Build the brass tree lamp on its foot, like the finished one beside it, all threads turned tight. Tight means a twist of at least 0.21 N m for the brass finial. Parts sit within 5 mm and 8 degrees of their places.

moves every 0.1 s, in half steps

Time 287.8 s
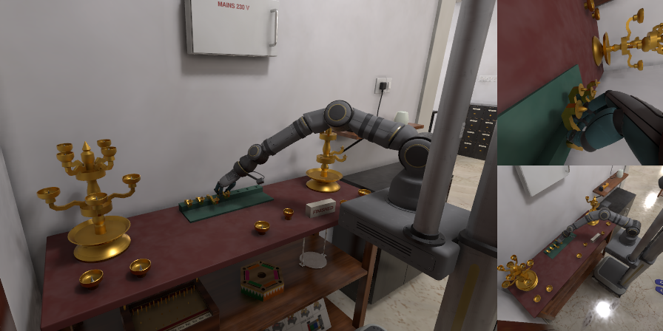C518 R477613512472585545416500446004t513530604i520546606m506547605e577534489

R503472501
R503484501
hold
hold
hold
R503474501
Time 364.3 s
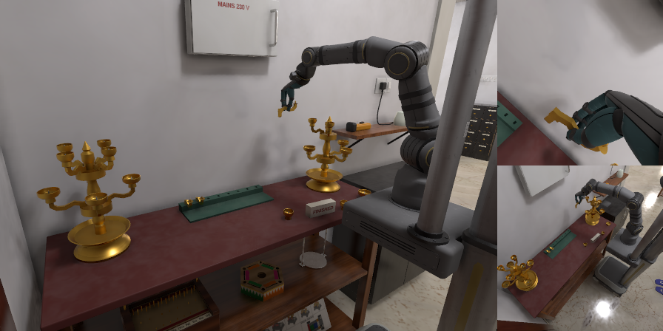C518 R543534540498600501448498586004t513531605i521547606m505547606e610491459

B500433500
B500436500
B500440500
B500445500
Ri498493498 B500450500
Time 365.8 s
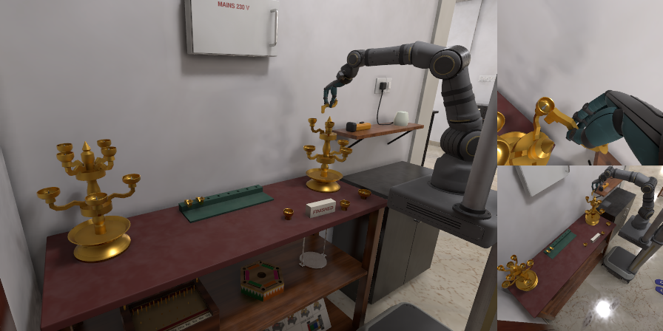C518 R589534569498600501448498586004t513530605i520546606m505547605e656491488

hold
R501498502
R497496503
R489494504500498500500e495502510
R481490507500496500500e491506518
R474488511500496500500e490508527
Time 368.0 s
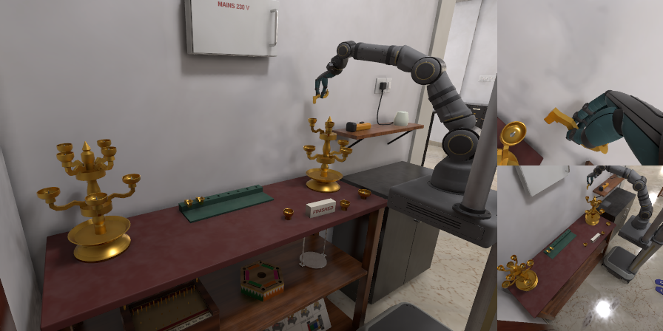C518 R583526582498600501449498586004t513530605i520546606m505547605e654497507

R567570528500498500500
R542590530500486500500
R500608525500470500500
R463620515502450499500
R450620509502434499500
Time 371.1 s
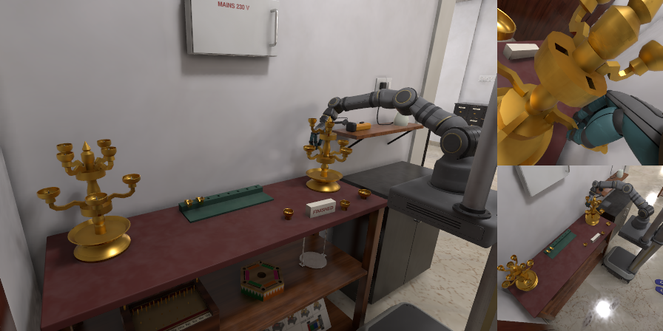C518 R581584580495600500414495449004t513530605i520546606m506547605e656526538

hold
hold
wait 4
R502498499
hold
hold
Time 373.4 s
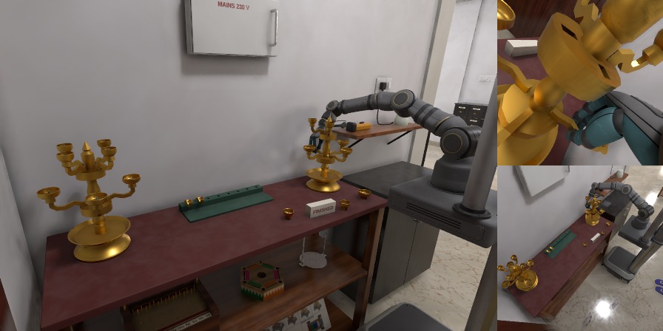C518 R581588580499600499413499450005t513529605i520547606m506547606e654528538

Rt500499500i499502500m500502500
Rt500498500i500503500m500503500
Rt500497500i500503500m500503500
Rt500496500i500506500m500505500
Rt500498500
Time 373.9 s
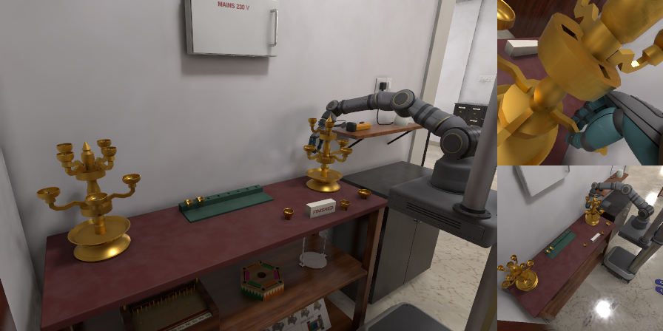C518 R581588580499600499413499450014t512525605i520551606m506552605e654528538

Ri500503500
Rm499501500
hold
Rt500501500
R500492500t500497499i500503499m500503499
R500478500m500503499
R500468500m500503500
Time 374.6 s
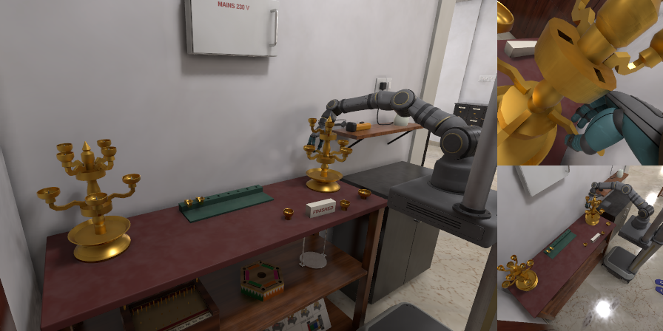C518 R581586580499600499413499450020t512523604i520555605m505556605e654528538

R502464499i500502500
R502470499
hold
hold
hold
hold
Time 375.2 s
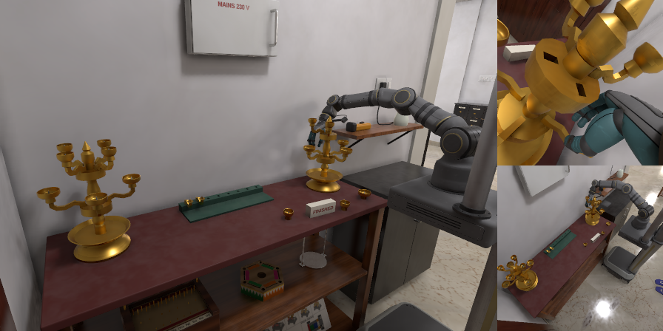C518 R581582579499600499413499451022t512522604i520557605m505557605e654526537

R503476503t500494500i500506500m500506500
R508450506t500488500i500512500m500511500
R520412516500504500500t500484500i500516500m500516500
R534386524500510500500t500482500i500517500m500517500
R547372532499524498500
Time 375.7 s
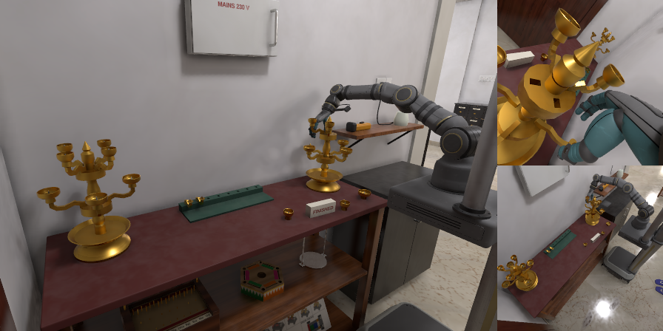C518 R585567582499600499411499454057t512505605i520574605m505574605e655524536

R556370533499536498500
R564372531499550498500
R570376524500556500500
R582394497500552500500
R589424463500540500500
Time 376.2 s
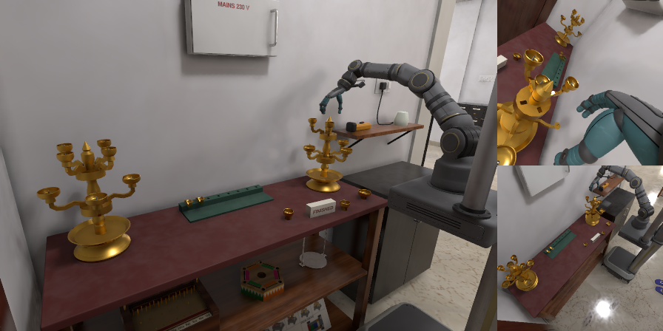C518 R599542586499600500401499487066t512500604i520578605m505578605e664509529

R586472426500512500500
R575518400500484500500
R563552389499454498500
R554568386499434498500
R547578391499422498500
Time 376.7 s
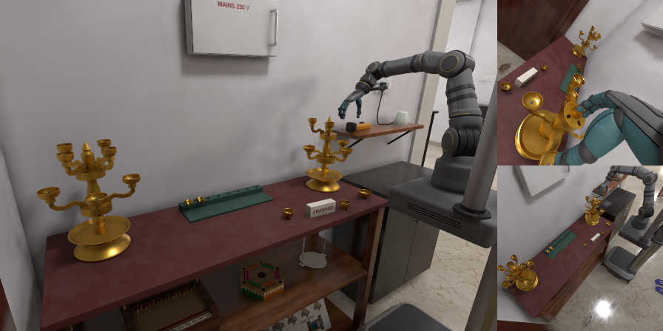C518 R614547565500600501406500467066t512500604i520578605m505578605e677494511

R542586396497418499500
R540596401497422499500
R536604407498430501500
R532614417498442501500
R529620424500456500500
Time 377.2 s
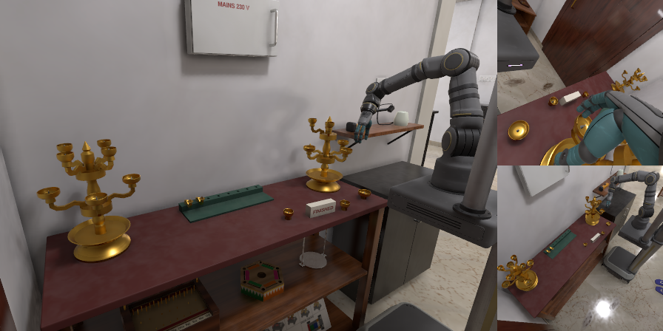C518 R622569545500600500434500425066t512500604i520578605m505578605e678492508

R524628436500470500500
R521632446500482500500
R517636458
R513638466
R509634476
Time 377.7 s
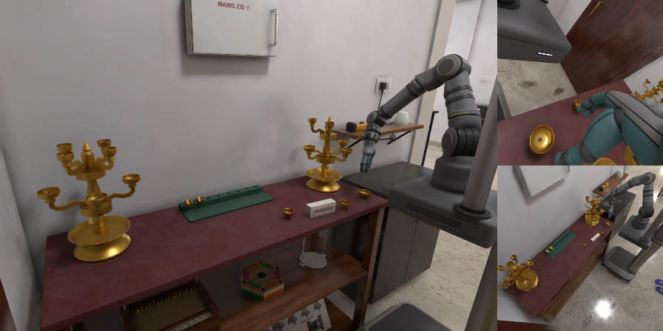C518 R625598535500600500442500418066t512500604i520578605m505578605e678497516

R505622483
R504598492
R502570495
R502540499
hold
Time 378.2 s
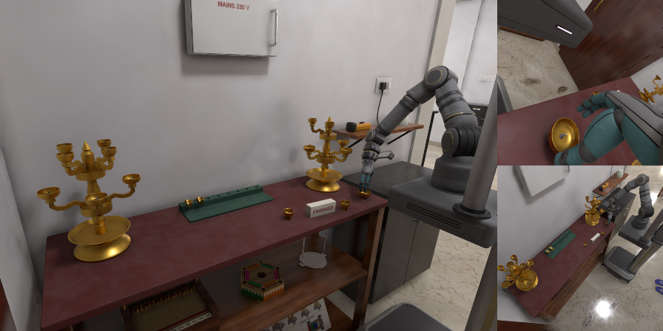C518 R626615533500600500442500418066t512500604i520578605m505578605e678506528

hold
hold
hold
R501512502
R501524504500498500500t500503500i500498500m500498500
R501530504t501505501i500497501
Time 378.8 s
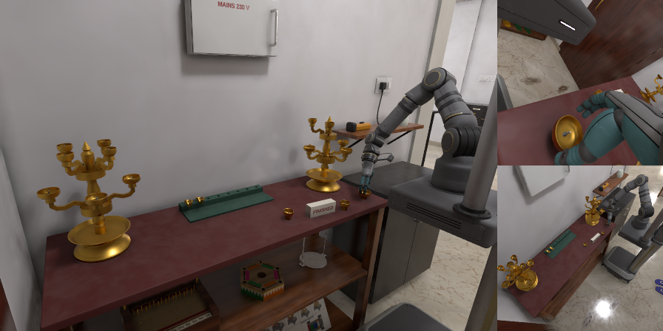C518 R626618534500600500443500418064t512501604i520578605m505578605e678508530

R501528504t500503500i500498500
R501518502t500501500
hold
R500502500
Rt500503500i500497500m500497500
Rt500505500i500495500m500495500
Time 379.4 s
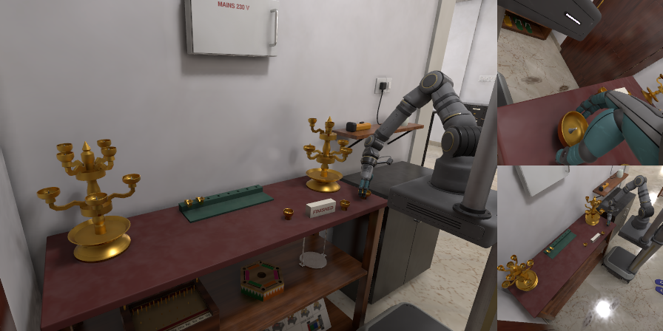C518 R626621534500600500443500418059t513504604i520575605m505575605e677511532

Ri500495500m500495500
Rt500505500i500495500m500495500
Rt500505500i500495500m500495500
Ri500495500m500495500
Rt500504500i500499500m500495500
Rt500502500i500499500m500499500
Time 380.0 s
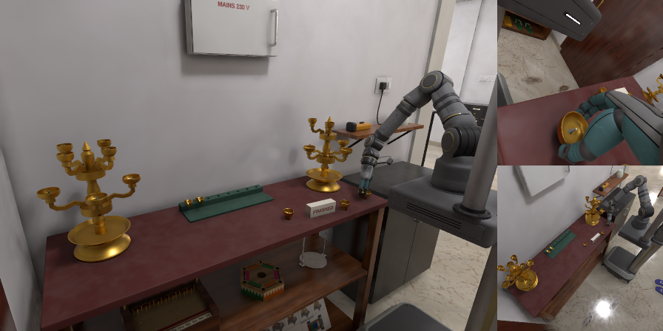C518 R626621534500600500443500418046t513510605i520568605m505568606e677511532

Rt500507500i500497500m500498500
Rt501513499i499494500m500495499
R500498500t501515498i499493499m500494498
R500488500t501515498i499492499m500492498
R500478500
R501472502
R501472502
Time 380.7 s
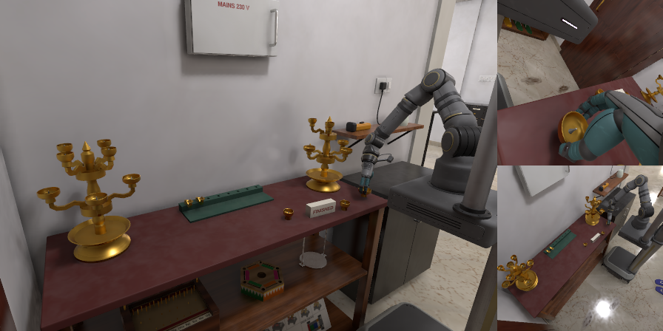C518 R626617534500600500443500418044t513511605i520568605m505568605e678509531

R500480500
hold
hold
R501498502
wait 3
R501474502
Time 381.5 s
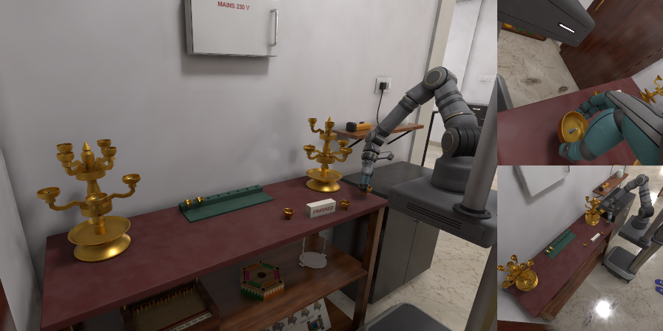C518 R626615534500600500443500418044t513511605i520568605m505568605e678507529

R499444503
R499402509500504500500
R498374513500508500500
R497358522499514498500
R493352530499518498500
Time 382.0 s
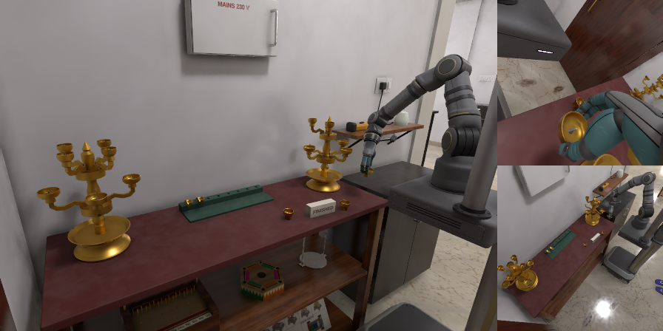C518 R626593537500600500439500421044t513511605i520568605m505568605e679497517

R491352541499524498500
R488354551499526498500
R486360562497528499500
R481364572498530501500
R476372584500534500500
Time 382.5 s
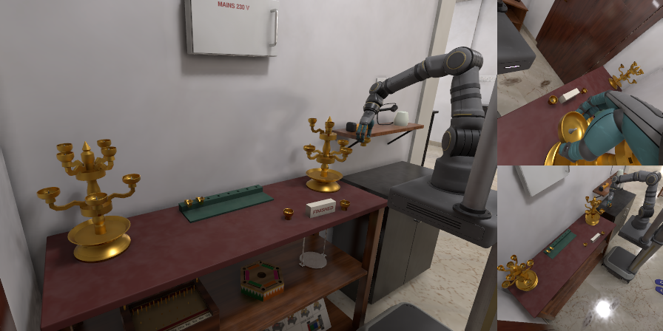C518 R623563549501600500424501435044t513511605i520568605m505568605e678491505

R469380593499536498500
R455398602499538498500
R441422610497540499500
R419462609500544500500
R401498604500546500500
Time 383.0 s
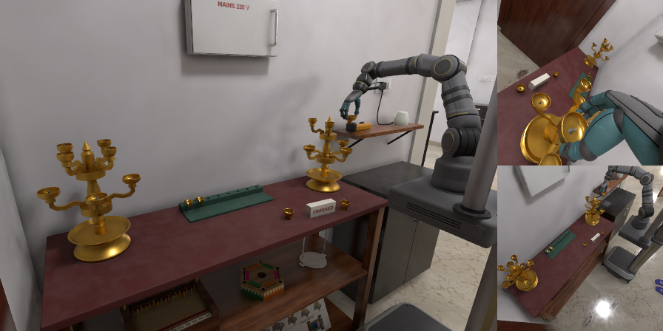C518 R611546570502600499409502459044t513511605i520568605m505568605e675497517

R385530591500546500500
R377552579500544500500
R374566565500540500500
R377576553500536500500
R390588543502532499500
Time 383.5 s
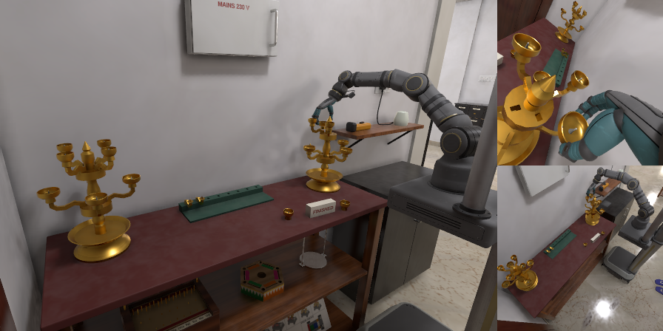C518 R586557585502600496401502488044t513511605i520568605m505568605e660513531

R409596532503526501500
R441588520503516501500
R468568511t499514498
R487540505
hold
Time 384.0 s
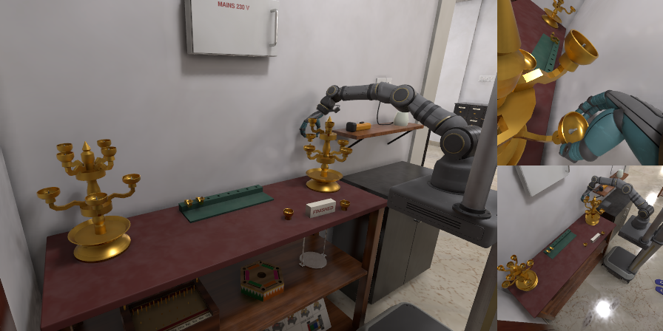C518 R576572589502600497400502497044t512511604i520568605m505568605e651523534

hold
R503500501
hold
hold
Rt502514498
R502500499
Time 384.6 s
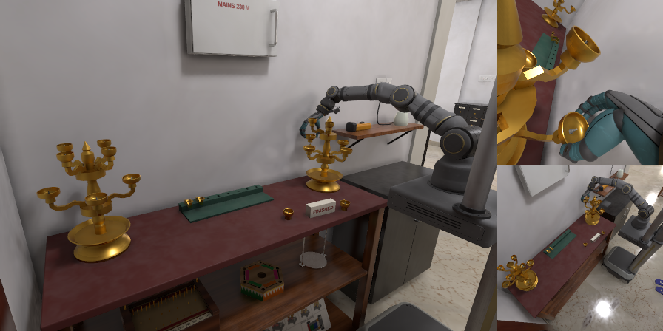C518 R576572589502600497400502497044t512511604i520568605m505568605e651523534

R504504499500502500500
R503510497
R503514497
R501516497
R502516499
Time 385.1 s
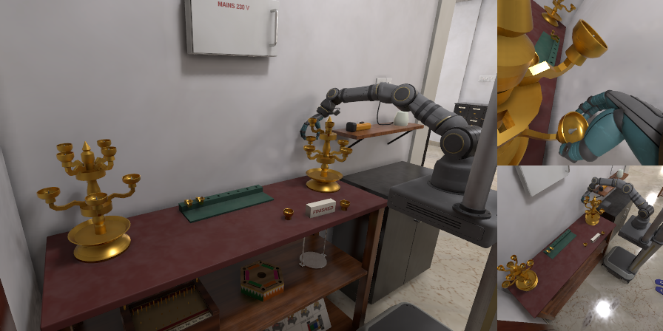C518 R576575588502600497400502498044t512511604i520568605m505568605e652522534

R502514499
hold
hold
hold
Rt501511499i500494500m500495499
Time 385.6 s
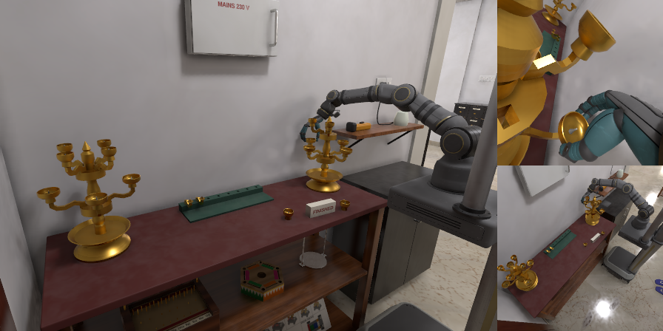C518 R576577588502600497400502498044t512511604i520568605m505568605e653523534

Rt500504500i500498500m500498500
Rt500499500i500501500m500501500
Rt500499500i500501500m500501500
Rt500498500i500502500m500502500
Rt500498500i500502500m500502500
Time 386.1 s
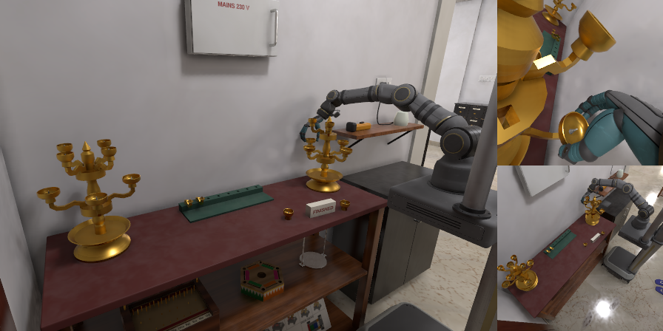C518 R576577588502600497400502498050t512508605i520570605m505571605e653523534

Rt500496500i500504500m500504500
R501500502
hold
hold
R502496499t501497500i500503500m500502500
R502486495t501497500i500504500m500503500
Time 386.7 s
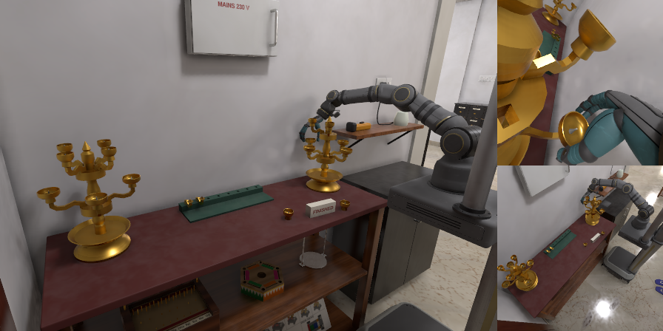C518 R576577588502600497400502498057t512504605i520574605m505574605e652523534

R502474493
R503466490t500498500
R504466492
R502476495
hold
